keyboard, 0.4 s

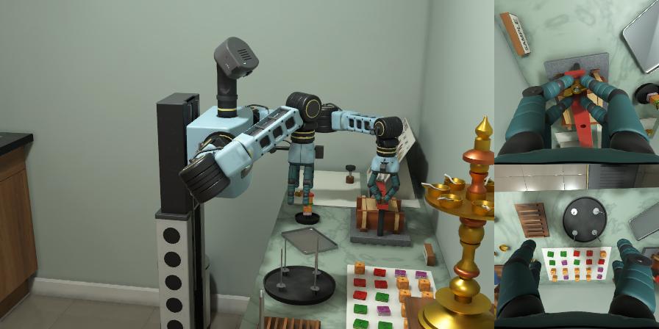R 138 482 1359, 0 100 0, 19 0 98, 112, tips 19 -66 131, 19 66 131, -19 66 131, -19 -66 131. L 433 611 1688, 0 100 0, -95 0 33, 8, tips 18 12 131, 19 -12 131, -19 -13 131, -19 12 131. Base. Camera 776, 0 29 96, 100 0 0

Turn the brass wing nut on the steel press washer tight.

L> r16 w1 q33 z13 thumb 0 7 0 index 0 -6 0 middle 0 -4 0 ring 0 5 0
